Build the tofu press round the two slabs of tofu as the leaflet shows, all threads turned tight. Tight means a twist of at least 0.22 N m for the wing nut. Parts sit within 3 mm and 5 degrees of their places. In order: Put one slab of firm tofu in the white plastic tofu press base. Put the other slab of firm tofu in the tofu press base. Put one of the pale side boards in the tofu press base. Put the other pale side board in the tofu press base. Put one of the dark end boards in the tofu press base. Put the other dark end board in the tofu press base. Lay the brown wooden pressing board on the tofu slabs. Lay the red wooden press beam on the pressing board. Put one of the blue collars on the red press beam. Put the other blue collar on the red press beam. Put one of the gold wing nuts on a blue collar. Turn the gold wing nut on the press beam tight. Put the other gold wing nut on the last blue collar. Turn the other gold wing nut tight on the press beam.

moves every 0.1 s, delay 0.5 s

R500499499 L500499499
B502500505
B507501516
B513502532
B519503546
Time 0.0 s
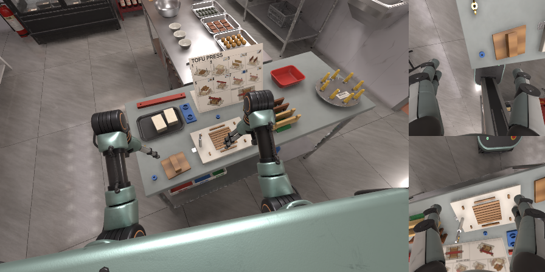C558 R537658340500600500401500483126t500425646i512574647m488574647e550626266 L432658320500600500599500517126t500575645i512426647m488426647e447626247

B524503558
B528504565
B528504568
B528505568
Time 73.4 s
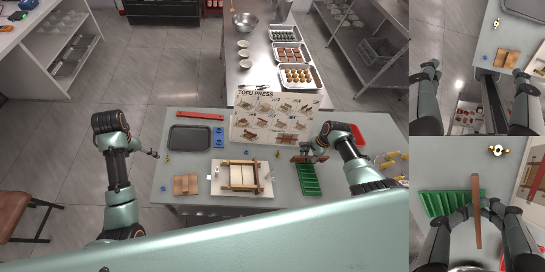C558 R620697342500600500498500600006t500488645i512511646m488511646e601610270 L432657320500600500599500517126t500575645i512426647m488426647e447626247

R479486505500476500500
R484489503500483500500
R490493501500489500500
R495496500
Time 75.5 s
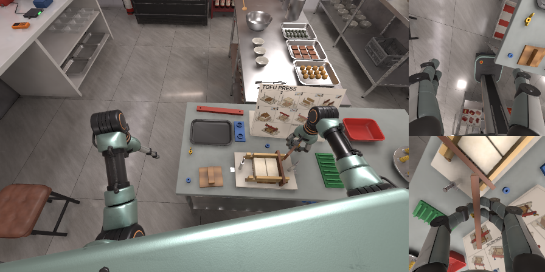C558 R602682347500600500432500573006t500488645i512511646m488511646e604612269 L432658320500600500599500517126t500575645i512426647m488426647e451626248

B498514500
hold
hold
hold
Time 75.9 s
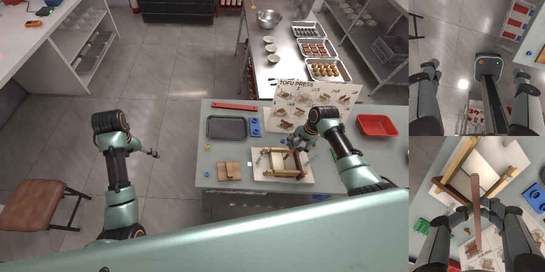C558 R602682347501600500432500573006t500488645i512511646m488511646e603612269 L432658321500600500599500517126t500575645i512426647m488426647e450626248

hold
hold
hold
hold
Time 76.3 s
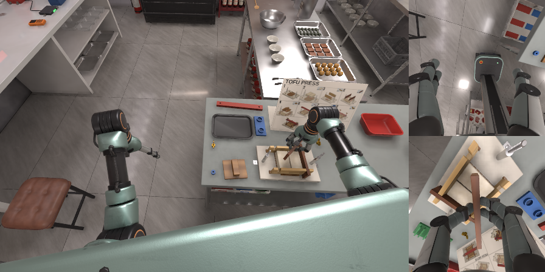C558 R602683347500600500432500573006t500488645i512511646m488511646e600612268 L432658321500600500599500517126t500575645i512426647m488426647e447626247

hold
hold
hold
R497499497500497500500
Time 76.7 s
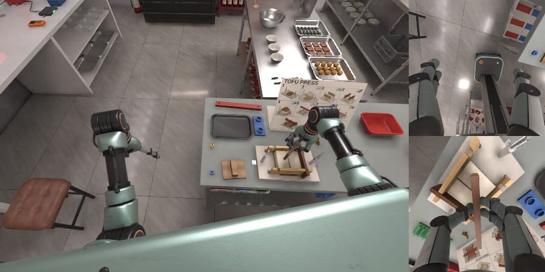C558 R602682347500600500432500573006t500488645i512511646m488511646e600612268 L432658320500600500599500517126t500575645i512426647m488426647e447626247

R493499494500492500500
R489499491500486500500
R486500489501481500500
R484501487501476500500
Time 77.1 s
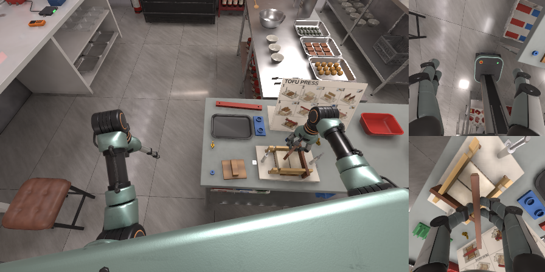C558 R602683347500600500432500573006t500488645i512511646m488511646e599611268 L432658320500600500599500517126t500575645i512426647m488426647e447626247

R482502485500473500500
R481503484500472500500
R481503485500474500500
R485503488500478500500
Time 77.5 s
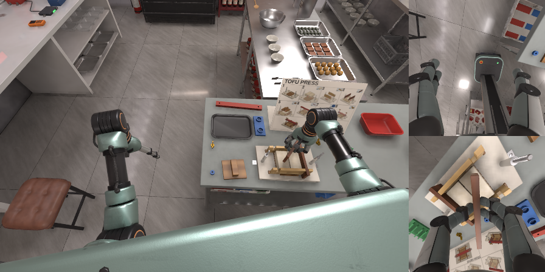C558 R599683344500600500421500562006t500488645i512511646m488511646e600612266 L432658320500600500599500517126t500575645i512426647m488426647e447626247

R488504491500484500500
R493504495500491500500
R497503497500495500500
R499501498
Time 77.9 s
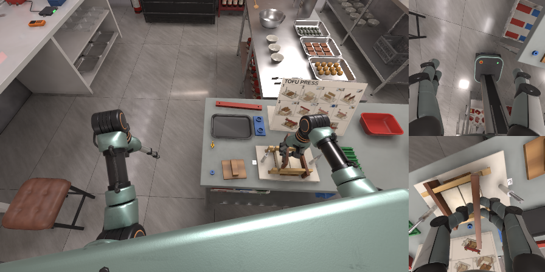C558 R591685338500600500403500526006t500488645i512511646m488511646e598615260 L432658320500600500599500517126t500575645i512426647m488426647e447626247

R499499498
hold
hold
R499500499500501502500
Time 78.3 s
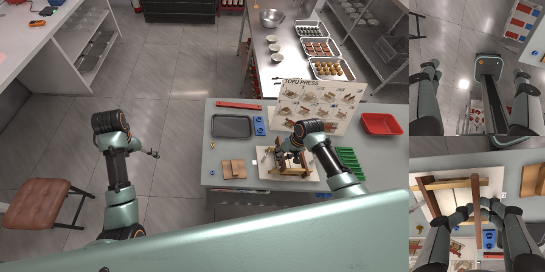C558 R587687335500600500400500504006t500488645i512511646m488511646e596617257 L432658320500600500599500517126t500575645i512426647m488426647e447626247

R500502499
R500507499500500502500
R500511499501500502500
R499514499
R499516499
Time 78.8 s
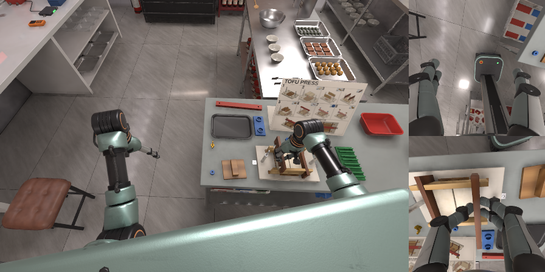C558 R587687335500600500400500504006t500488645i512511646m488511646e596617257 L432658320500600500599500517126t500575645i512426647m488426647e447626247

R499516499500500500500
R499516499
R499514499
R500512499
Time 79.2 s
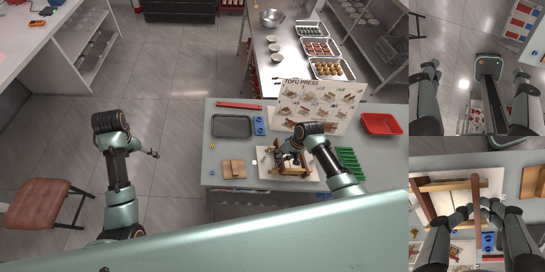C558 R587691335496600500400496505006t500488645i512511646m488511646e595617257 L432658320500600500599500517126t500575645i512426647m488426647e447626247

R500508499
R500504499
hold
hold
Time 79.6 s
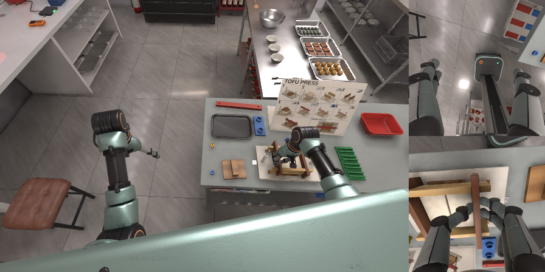C558 R587698335496600500400496505006t500488645i512511646m488511646e592619258 L432658320500600500599500517126t500575645i512426647m488426647e447626247

hold
R499499499t500510496i500492497m500491497
Rt500499500i500499500m500499500
Rt500498500i500501500m500501500
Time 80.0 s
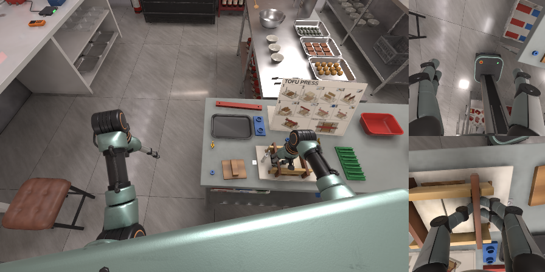C558 R587703335496600500400496505006t500488645i512511646m488511646e590620259 L432658320500600500599500517126t500575645i512426647m488426647e447626247

Rt500498500i500503500m500503500
Rt500497500i500504500m500504500
Rt500492500i500509500m500509500
Rt500484500i500516500m500516500
Rt500484500i500516500m500516500
